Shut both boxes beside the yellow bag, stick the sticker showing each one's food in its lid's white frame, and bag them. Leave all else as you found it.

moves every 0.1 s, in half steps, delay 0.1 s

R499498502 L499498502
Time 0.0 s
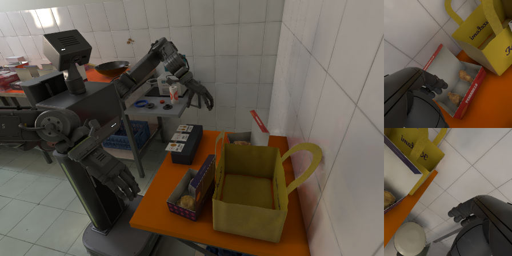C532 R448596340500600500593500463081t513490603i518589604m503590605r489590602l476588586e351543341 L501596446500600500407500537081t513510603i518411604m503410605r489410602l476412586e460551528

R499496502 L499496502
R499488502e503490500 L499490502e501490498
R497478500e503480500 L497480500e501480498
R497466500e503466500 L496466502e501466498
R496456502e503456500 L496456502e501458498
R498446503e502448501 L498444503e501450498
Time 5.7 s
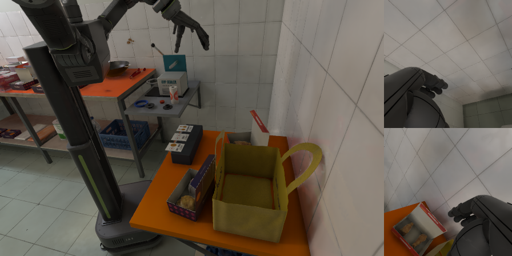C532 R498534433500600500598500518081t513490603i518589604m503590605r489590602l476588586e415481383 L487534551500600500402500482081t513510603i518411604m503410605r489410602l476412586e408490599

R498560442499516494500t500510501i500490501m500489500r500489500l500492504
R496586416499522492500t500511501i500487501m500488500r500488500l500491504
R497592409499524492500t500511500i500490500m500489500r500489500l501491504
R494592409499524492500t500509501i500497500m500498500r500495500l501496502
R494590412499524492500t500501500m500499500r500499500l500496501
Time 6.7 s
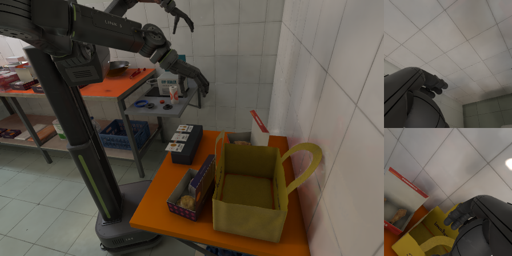C532 R498567402510600497599490488049t513511605i518571606m503573605r490574602l477575591e408500369 L487534551500600500402500482081t513510603i518411604m503410605r489410602l476412586e408490599

R497590409499526492500m500500499
R498592410499524492500m500501500
R497592412496524492500
R497592412496526492500
R497592412496526492500
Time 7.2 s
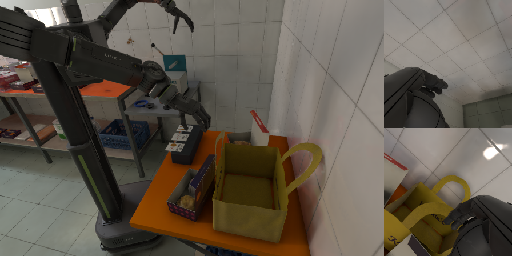C532 R498587382515599495595485471054t512506605i518572606m503573605r490573602l477575591e408512366 L487534551500600500402500482081t513510603i518411604m503410605r489410602l476412586e408490599

R500592411497526490500
R501586417497524490500
R500562441
hold
R497508490498504499500
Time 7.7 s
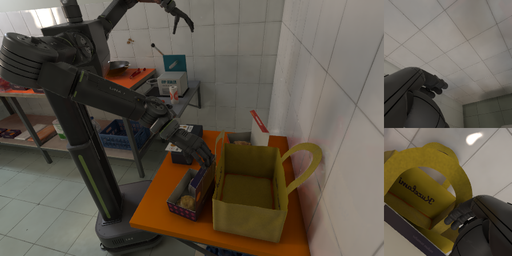C532 R498605366519598491588479457054t512506605i518572606m503573605r490573602l477575591e410522364 L487534551500600500402500482081t513510603i518411604m503410605r489410602l476412586e408490599

hold
hold
hold
hold
hold
R494496501
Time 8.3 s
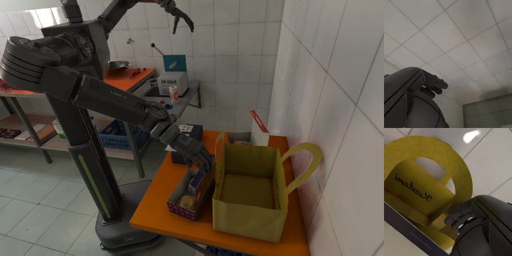C532 R498605365519598491587479456054t512506605i518572606m503573605r490573602l477575591e410523364 L487534551500600500402500482081t513510603i518411604m503410605r489410602l476412586e408490599

hold
hold
hold
hold
R493532503
R488564506
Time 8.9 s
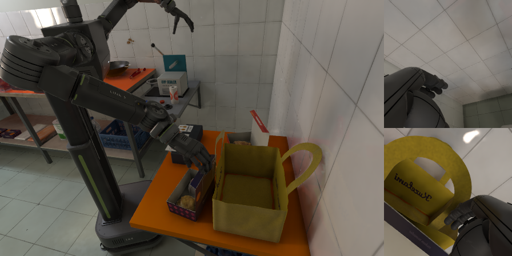C532 R498605365519598491587479456054t512506605i518572606m503573605r490573602l477575591e410523364 L487534551500600500402500482081t513510603i518411604m503410605r489410602l476412586e408490599

R484578508
R479568509t500501500i500499500m500497500r500497500l500498500
R462538519t500502500m500499500
R439516530t501511499i500495499m500497499r500496500l500496500
R424508537t500502500i500497500m500496500r500497500
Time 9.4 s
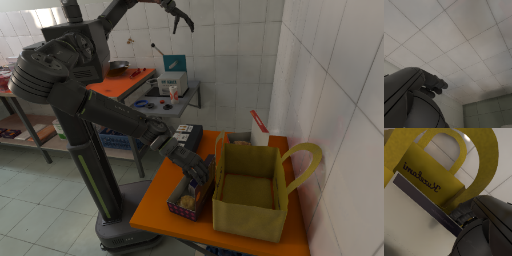C532 R495618367519598491587479456052t512507605i518572606m503571605r490571602l477573591e411530364 L487534551500600500402500482081t513510603i518411604m503410605r489410602l476412586e408490599

R420518539t500503500i500495500m500495500r500495500l500495500
R426538538t500501500i500499500m500500501l500497500
R432556533t500510499i500496500m500499500r500496500l500496500
R446570527t500501500i500498500m500498500r500498500
R459576520t500503500i500495500m500495500r500496500l500496500
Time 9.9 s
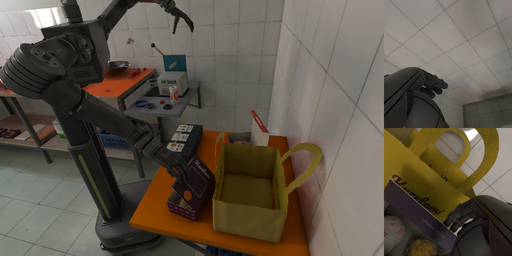C532 R478625375519598490587479456037t513517604i518566605m503568605r490565602l477566592e410529364 L487534551500600500402500482081t513510603i518411604m503410605r489410602l476412586e408490599

R473572513t500501500i500496500m500495500
R485562507i500499500m500499500
R492538504t501509498i500496499m500498499
R496518502t501515497i500492499m500496499
Rt501515496i500492498
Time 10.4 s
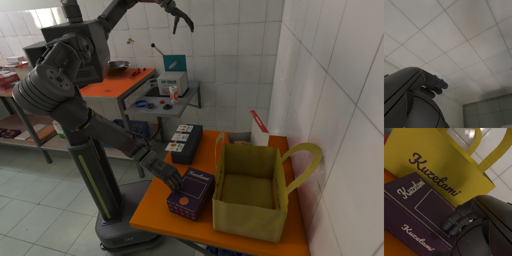C532 R474638377519598491587479456027t513522604i518560605m504563605r490561602l477563592e411539365 L487534551500600500402500482081t513510603i518411604m503410605r489410602l476412586e408490599

Rt499493502i500502501m500499501
Rt499488503
Ri500506501
R499492502
R499476502i500501500
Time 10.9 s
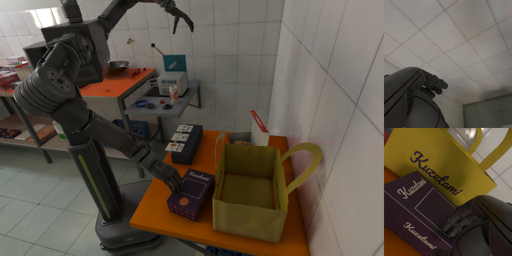C532 R474638377519598491587479456029t513519605i518561605m504560605r490561602l477563592e411539365 L487534551500600500402500482081t513510603i518411604m503410605r489410602l476412586e408490599

R513466519500498503500t500496500i500502500m500504500r500503500l500503500
R540464554500492503500m500503500
R567470585501488506500
R581476603501486506500
R586480606503486507500
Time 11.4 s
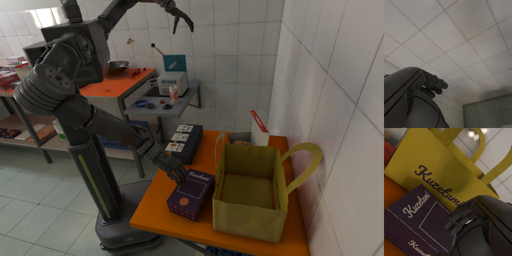C532 R481633386517598491590481460036t512515605i518564605m503563606r490564602l477566592e413541366 L487534551500600500402500482081t513510603i518411604m503410605r489410602l476412586e408490599

R589482606504484505500
R590484604502484504500
R590488604502484504500
R591490603502484504500
R593492604502484504500
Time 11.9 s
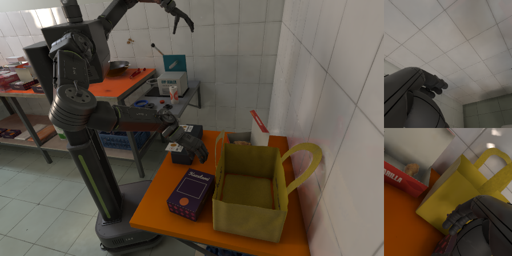C532 R499630406514599494594485469036t512515605i518564605m503563606r490564602l477566592e420554371 L487534551500600500402500482081t513510603i518411604m503410605r489410602l476412586e408490599

R594494602502486504500
R594496602501486506500e579550582
R595500601501486506500e581540590
R596502599502484504500e582530598
R598506597502484504500e579524606
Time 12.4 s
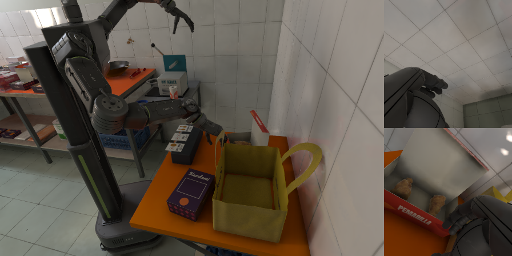C532 R522629430509600497598491480036t512515605i518564605m503563606r490564602l477566592e439568391 L487534551500600500402500482081t513510603i518411604m503410605r489410602l476412586e408490599

R596512596502484504500e579516616
R597518595502486504500
R597524592502486504500
R579522574500488503500
R547514544
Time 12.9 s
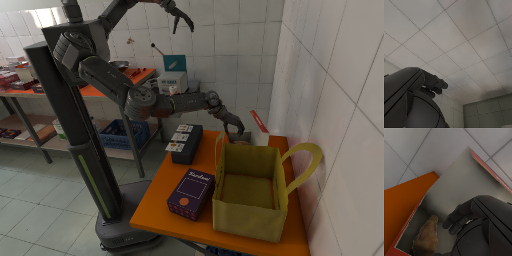C532 R543633450505600500599495491036t512515605i518564605m503563606r490564602l477566592e455570418 L487534551500600500402500482081t513510603i518411604m503410605r489410602l476412586e408490599

hold
hold
hold
hold
R498500499
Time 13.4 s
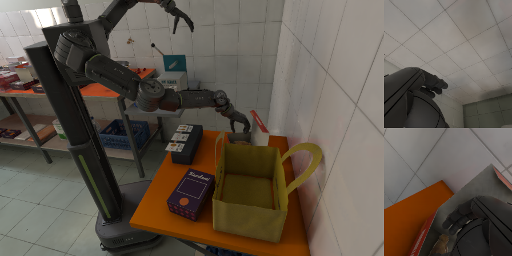C532 R547634454505600500600495493036t512515605i518564605m503563606r490564602l477566592e457569422 L487534551500600500402500482081t513510603i518411604m503410605r489410602l476412586e408490599

hold
R499510502
R497530500
R495542504
R495538506
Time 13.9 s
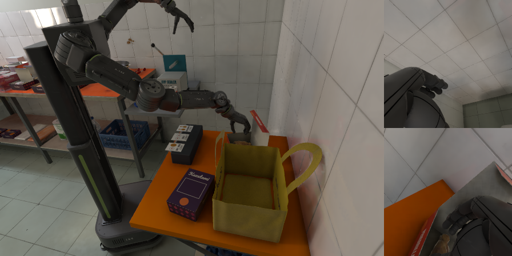C532 R547638454505600500600495493036t512515605i518564605m503563606r490564602l477566592e457571426 L487534551500600500402500482081t513510603i518411604m503410605r489410602l476412586e408490599

R496524512
R497510518
R496502526
R495498534
R494498543
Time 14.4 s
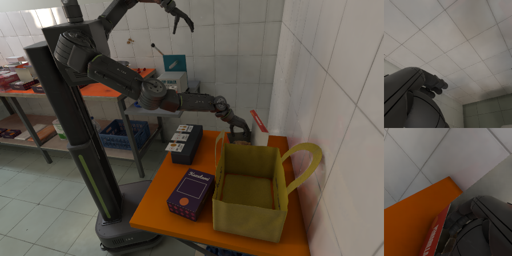C532 R547642457505600499600495493036t512515605i518564605m503563606r490564602l477566592e457571431 L487534551500600500402500482081t513510603i518411604m503410605r489410602l476412586e408490599

R494498553501500498500
R495496555
R494496560
R494496557
R492498559
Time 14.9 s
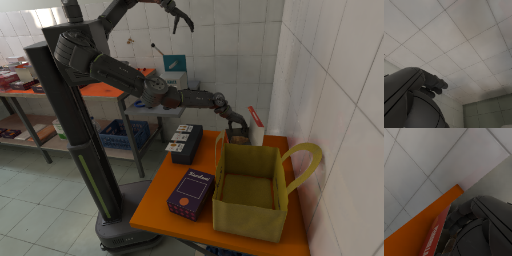C532 R547642469505600500600495493036t512515605i518564605m503563606r490564602l477566592e458571440 L487534551500600500402500482081t513510603i518411604m503410605r489410602l476412586e408490599

R493498547
R495496528
R497482508
R496458492
R496450485
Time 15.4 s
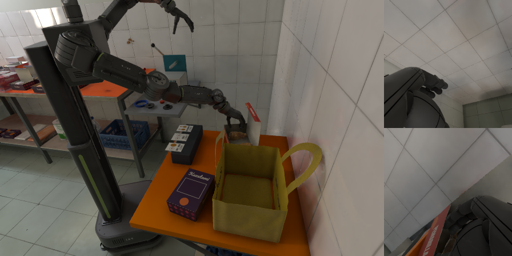C532 R547641476505600500600495493036t512515605i518564605m503563606r490564602l477566592e458570446 L487535552500600500402500482081t513510603i518411604m503410605r489410602l476412586e408490599

R495462486
hold
R497494498
hold
hold
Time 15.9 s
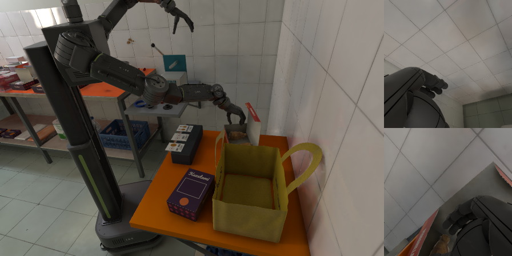C532 R547635475505600500600495493036t512515605i518564605m503563606r490564602l477566592e458570438 L487534551500600500402500482081t513510603i518411604m503410605r489410602l476412586e408490599

R479462488500498500500t500498500i500502500m500502500r500502500l500502500e502494450
R461428472500496503500t500493500i500507500m500508500r500507500l500507500
R455400453t500491500i500509500m500509500r500508500
R462392443499494504500i500506500r500506500
R483392438499494504500
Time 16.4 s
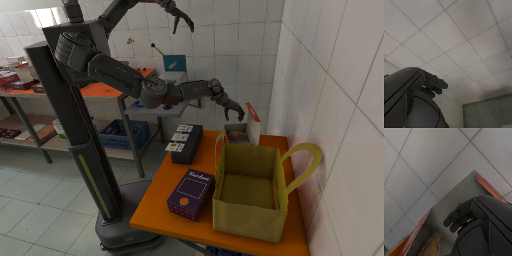C532 R542626472505600500600495495048t512509605i518570605m503570606r490570602l477572592e458569426 L487535551500600500402500482081t513510603i518411604m503410605r489410602l476412586e408490599

R504394436499494504500
R534404439501494506500
R560416444501494506500
R588444463501494506500
R599470482
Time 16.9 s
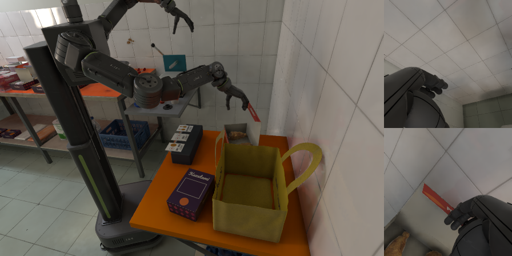C532 R547604458501600500600499499054t512506605i518572605m503573606r490573602l477573592e461558416 L487534551500600500402500482081t513510603i518411604m503410605r489410602l476412586e408490599

R576490498499496502500
hold
hold
hold
hold
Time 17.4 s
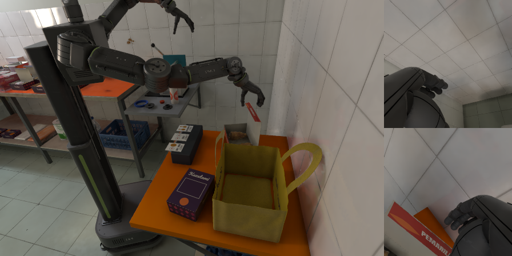C532 R559602457499600500600501501054t512506605i518572605m503573606r490573602l477573592e465553427 L488535552500600500402500482081t513510603i518411604m503410605r489410602l476412586e408490599

R497498498
hold
hold
R497528500
R496556499
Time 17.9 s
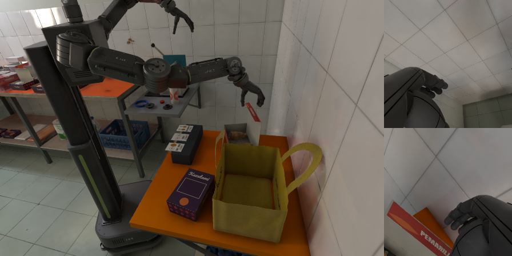C532 R559602456500600500600500501054t512506605i518572605m503573606r490573602l477573592e465554428 L487535551500600500402500482081t513510603i518411604m503410605r489410602l476412586e408490599

R491574499
R486566499t500502500i500498500m500497500r500498500
R464540499t500504500m500499500e485528467
R437520499t501511500i500494500m500497500r500496500l500497500e472532423
R412516496t500503500i500497500m500496500
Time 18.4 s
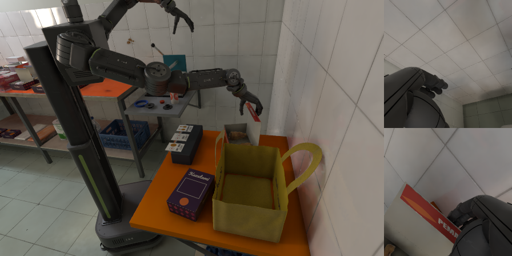C532 R556614457500600500600500501050t513509605i518570605m503571606r490571602l477573592e463560425 L487535551500600500402500482081t513510603i518411604m503410605r489410602l476412586e408490599

R400528495t500505499i500496499m500496499r500495500l500495500
R402548496t501515497i500491499m500493499l500497500
R411566497t500503500i500496500m500496500r500496500l500496500
R427584499t500502500i500498500m500498500r500497500l500497500
R447592499t500506499i500495500m500497500r500496500l500496500
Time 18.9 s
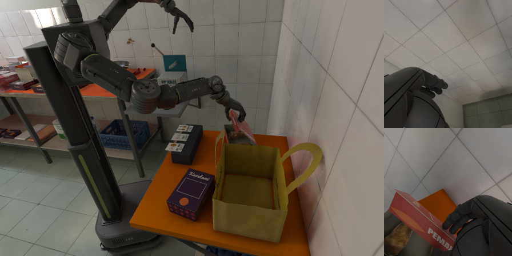C532 R538623456501600500600499501031t513520604i518562605m504564605r490565602l477566592e453568410 L487534551500600500402500482081t513510603i518411604m503410605r489410602l476412586e408490599

R467584498t500498500i500501500m500499500
R483570500t500504500i500498500m500498500
R491544499t499496501i500501500m500498500
hold
hold
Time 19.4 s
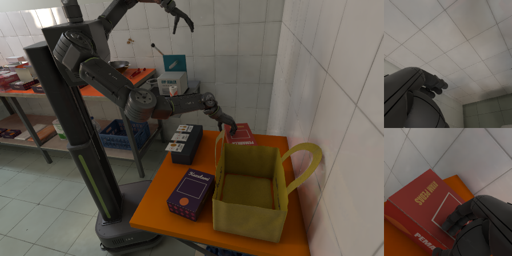C532 R532638456500600500600500502027t513522604i518560605m504561605r490562602l477563592e450574412 L487534551500600500402500482081t513510603i518411604m503410605r489410602l476412586e408490599

Rt500498500i500501501
Rm500499501
hold
R497496500
R497482500
R476472500498502496500t500501500i500499500m500499500r500496500l500497500
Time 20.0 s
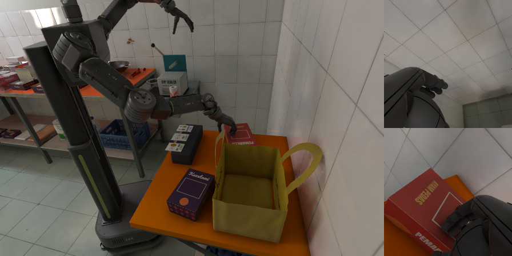C532 R532638456501600500600499502030t513518604i517561605m504561606r490562602l477563592e450574411 L487535551500600500402500482081t513510603i518411604m503410605r489410602l476412586e408490599

R434468497492508487500t501507499i500495499m500498499e470500449
R393474494489512477500t501516497i500491498m500496499
R371478491487516473500t500500501i500499500m500499500
R365480489488516472500t500504500i500497500m500497500
R366482485488518472500t499493501i500503501m500500501
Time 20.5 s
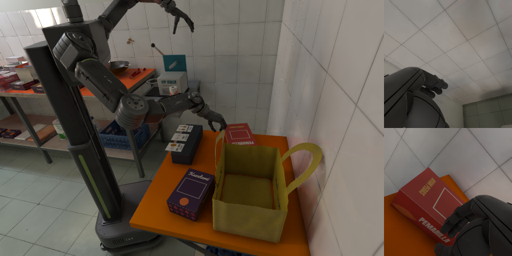C532 R516632455512599493599487495018t513526604i517555605m504558605r490558602l477560592e439576399 L487534551500600500402500482081t513510603i518411604m503410605r489410602l476412586e408490599

R373486485487516473500
R386490487489514477500m500501500e417548482
R396492487491512479500e372584507
R395494478489514477500e330600523
R384496466486516475500e314584526
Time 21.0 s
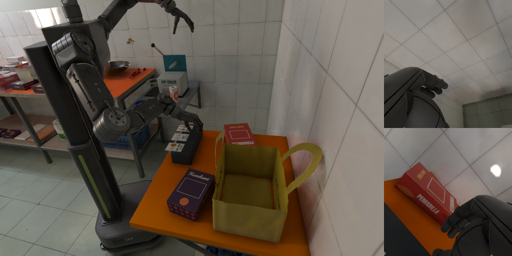C532 R492630453529594485594469487024t512521604i518557605m504558605r490558602l477560592e418588396 L488535551500600500402500482081t513510603i518411604m503410605r489410602l476412586e408490599

R376500457485518472500e318554524
R374508456484518471500e323528520
R385526454484518471500e333514530
R402550454484518471500e348506543
R430550464488514476500e389502541
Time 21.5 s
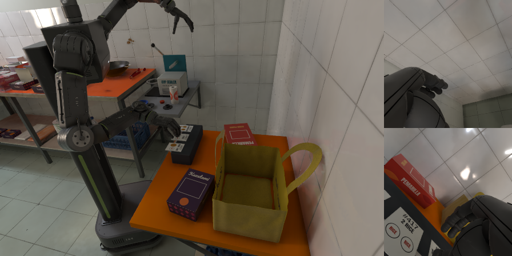C532 R468631444544585471584450480024t512521604i517557605m504558605r490558602l477560592e381595401 L487534551500600500402500482081t513510603i518411604m503410605r489410602l476412586e408490599

R458534480e437502529
hold
hold
hold
hold
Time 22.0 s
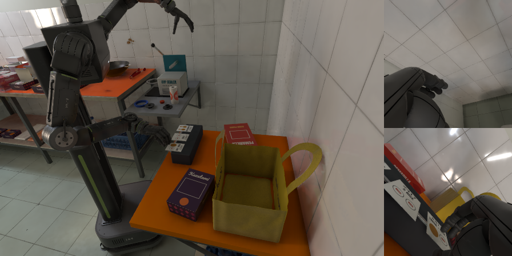C532 R461636440549580465579442478024t512521604i518557605m504558605r490558602l477560592e373595404 L487535551500600500402500482081t513510603i518411604m503410605r489410602l476412586e408490599

R498500499
hold
R505506496e499502509
R514514491499500502500t500501500i500499500m500499500r500498500l500499500e493506517
R524516488t501502500l500497500e490510527
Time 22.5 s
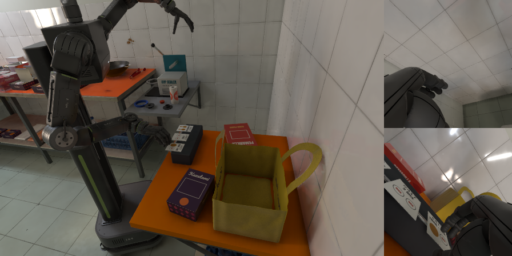C532 R462637440549580465579442478024t512521604i518557605m504558605r490558602l477560592e373595405 L487534551500600500402500482081t513510603i518411604m503410605r489410602l476412586e408490599

R529510487t501505500i500497500r500495500l500494500e491512530
R524500490t500502500i500497500m500497500l500497500e492510524
R512494494t500504500i500495500m500495500r500496500l500496500
R501490498t500503500i500495500m500495500r500497500l500496500
R494488501t500503500i500495500m500495500r500496500l500495500
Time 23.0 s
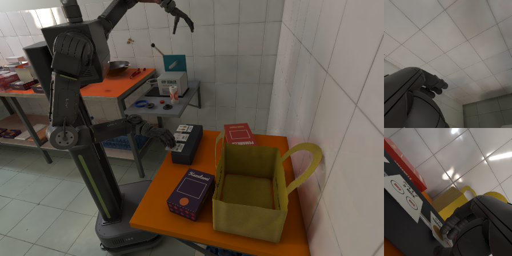C532 R467638438548580465579443479015t513525604i517553605m504553605r490552602l476554592e371597409 L487535551500600500402500482081t513510603i518411604m503410605r489410602l476412586e408490599

R494486501t500503500i500496500m500495500
R494488501t500504500
R496490499
Rt500503499i500497499
Rt500499500i500499500
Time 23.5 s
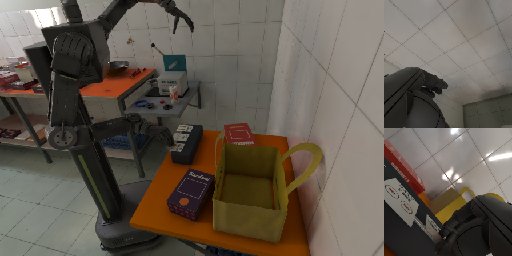C532 R466636438548580465579443479005t513530604i517548605m504548605r490548602l476550592e370597409 L487534551500600500402500482081t513510603i518411604m503410605r489410602l476412586e408490599

Rt500501500i500499500m500499500r500497500l501497500
Rt500503499i500499499m500499499r500494500l501494500
Rt500502500i500497500m500497500r500497500l500497500
Rt500503500i500496500m500495500r500497500l500497500
hold
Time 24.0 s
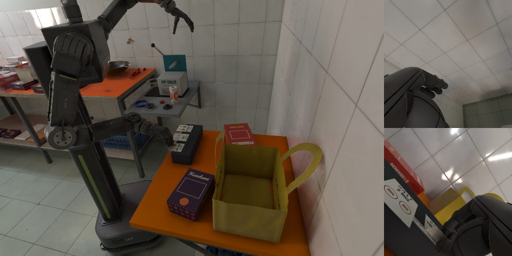C532 R466636438548580465579443479001t513532604i517545605m504546605r490544603l477546592e370597409 L487534551500600500402500482081t513510603i518411604m503410605r489410602l476412586e408490599

Rt500503501i500498500
Rt500501500i500499500m500499500r500498499l500498500
Rt500504499i500497499m500498499r500495499l500495500
Rt500504498l500496500
R501494498t500506498i500496499m500497499r500499500
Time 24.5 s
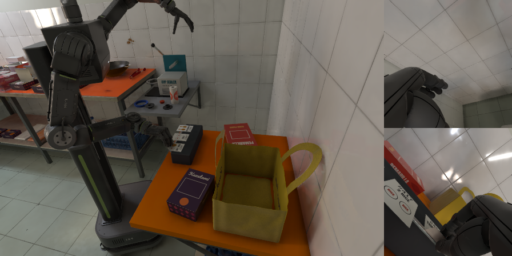C532 R466636438548580465579443479000t513532605i518543605m503543606r489541602l476541592e370597409 L487534551500600500402500482081t513510603i518411604m503410605r489410602l476412586e408490599

R501486498r500499500
R504466498
R507446497r500499499
R512426497r500499499
R512416497e495502511
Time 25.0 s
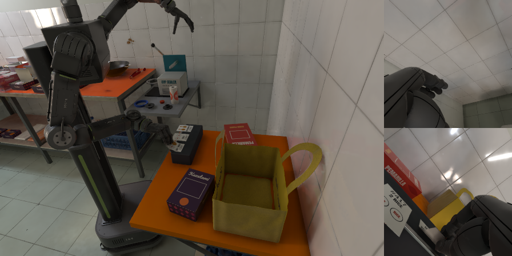C532 R467630438548580465579443479000t513532605i518542606m503542606r489539602l477540592e370596408 L487534551500600500402500482081t513510603i518411604m503410605r489410602l476412586e408490599

R511430495e490504517
Re490502517
R501484498
hold
hold
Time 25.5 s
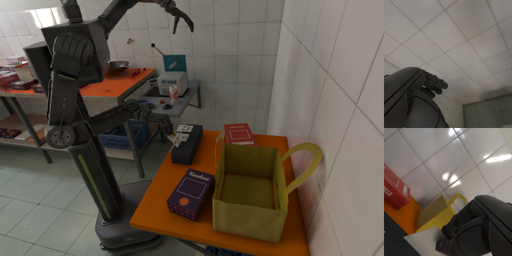C532 R469619437548580465579443479000t513532605i518542606m503542606r489539602l477540592e369597410 L487534551500600500402500482081t513510603i518411604m503410605r489410602l476412586e408490599

hold
hold
R498500499
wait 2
R515494459500504500500
R530490421500506500500
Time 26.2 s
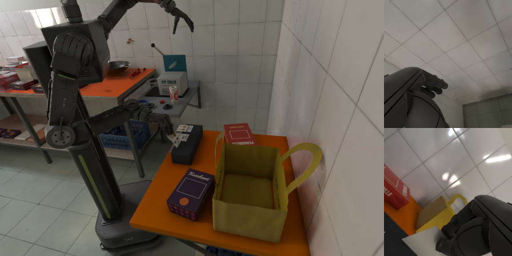C532 R469619437548580465579443479000t513532605i518542606m503542606r489539602l477540592e369597411 L487534551500600500402500482081t513510603i518411604m503410605r489410602l476412586e408490599

R542486390498510499500
R545488382498510499500e526476440
R545492379500510497500e528474441
R545494379498510496500e529474442
R544500381497510498500e528476451
